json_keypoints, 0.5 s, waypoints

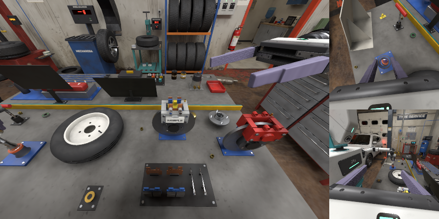R 392 -147 1267, -18 97 -17, 98 16 -13, 128. L 413 699 997, 13 54 -83, 96 -28 -4, 50. Base. Head 0 43. Camera 153 0 1365, 73 0 -68, 0 -100 0
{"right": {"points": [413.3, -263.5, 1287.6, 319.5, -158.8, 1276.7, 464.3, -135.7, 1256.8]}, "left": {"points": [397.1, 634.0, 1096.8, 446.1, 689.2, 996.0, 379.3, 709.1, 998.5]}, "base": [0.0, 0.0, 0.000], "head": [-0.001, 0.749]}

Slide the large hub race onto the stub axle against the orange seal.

{"right": {"points": [413.2, -263.8, 1287.4, 319.7, -158.8, 1276.5, 464.6, -136.1, 1256.7]}, "left": {"points": [400.9, 668.3, 1071.2, 447.7, 725.0, 971.7, 390.2, 741.1, 971.7]}}
